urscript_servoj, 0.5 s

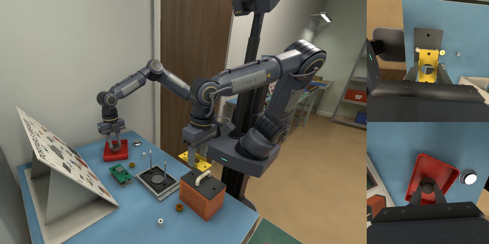R joints 31 45 31 72 -38 69 -83, 559 -333 48, 0 11 -99, -100 1 0, 31. L joints -12 30 10 87 -25 73 -61, 486 118 171, 0 0 -100, 100 -1 0, 46. Torso joints 446. Base. Camera 859 395 499, -67 -63 -40, -70 71 6
servoj([0.5427, 0.7936, 0.5449, 1.2589, -0.6690, 1.2111, -1.4508]) # right
rq_move(183) # right
servoj([-0.2082, 0.5181, 0.1769, 1.5101, -0.4319, 1.2737, -1.0566]) # left
rq_move(148) # left
set_torso([0.446])
set_base([0.000, 0.000, 0.0000])

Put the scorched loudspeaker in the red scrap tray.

servoj([0.5491, 0.8232, 0.5309, 1.2681, -0.6815, 1.1725, -1.4488]) # right
rq_move(148) # right
rq_move(158) # left
